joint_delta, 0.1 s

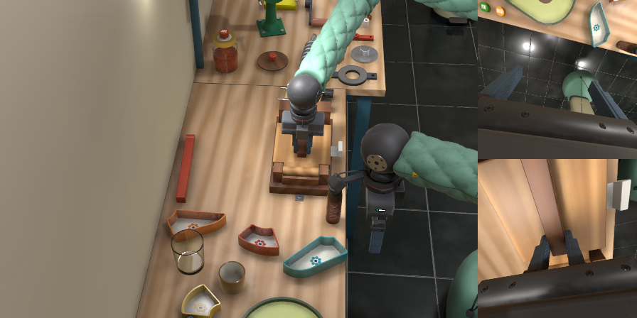R joints 101 22 -104 92 -81 80 -22, 806 33 77, 0 -1 -100, -100 1 0, 25. L joints -13 123 22 106 122 -87 25, 650 511 356, 0 0 -100, 0 -100 0, 110. Torso joints 535. Base. Camera 780 1381 1420, 10 -69 -72, -99 -11 -4

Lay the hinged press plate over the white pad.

R499498499499498500501487 B500500500
